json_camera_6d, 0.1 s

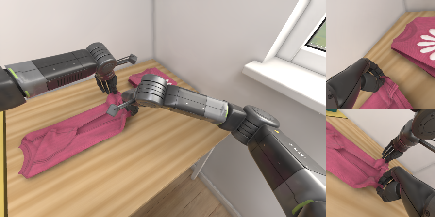R -121 16 555, -9 62 78, -60 -66 45, 1, tips 16 43 121, 20 59 124, 4 59 124, -13 56 122, -28 58 109. L -218 -75 637, 0 74 68, 42 61 -67, 0, tips 16 -44 122, 21 -59 125, 4 -56 124, -12 -54 122, -28 -56 109. Base. Camera 479, 3 -68 -73
{"right": {"position": [-0.121, 0.016, 0.555], "rotation": [-0.793, 0.429, -0.432, -0.602, -0.657, 0.453], "gripper": 0.001, "thumb": [0.016, 0.043, 0.121], "index": [0.020, 0.059, 0.124], "middle": [0.004, 0.059, 0.124], "ring": [-0.013, 0.056, 0.122], "little": [-0.028, 0.058, 0.109]}, "left": {"position": [-0.218, -0.075, 0.637], "rotation": [0.906, -0.288, 0.309, 0.423, 0.613, -0.667], "gripper": 0.000, "thumb": [0.016, -0.044, 0.122], "index": [0.021, -0.059, 0.125], "middle": [0.004, -0.056, 0.124], "ring": [-0.012, -0.054, 0.122], "little": [-0.028, -0.056, 0.109]}, "base": [0.000, 0.000, 0.000]}

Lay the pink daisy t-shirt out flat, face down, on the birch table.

{"right": {"position": [-0.134, 0.012, 0.536], "rotation": [-0.793, 0.429, -0.432, -0.602, -0.657, 0.454], "gripper": 0.000, "thumb": [0.017, 0.053, 0.117], "index": [0.020, 0.052, 0.122], "middle": [0.004, 0.057, 0.123], "ring": [-0.013, 0.057, 0.122], "little": [-0.028, 0.058, 0.109]}, "left": {"position": [-0.231, -0.080, 0.618], "rotation": [0.906, -0.287, 0.310, 0.422, 0.611, -0.669], "gripper": 0.000, "thumb": [0.017, -0.057, 0.117], "index": [0.020, -0.050, 0.122], "middle": [0.004, -0.053, 0.123], "ring": [-0.013, -0.054, 0.122], "little": [-0.028, -0.056, 0.109]}, "base": [0.000, 0.000, 0.000]}
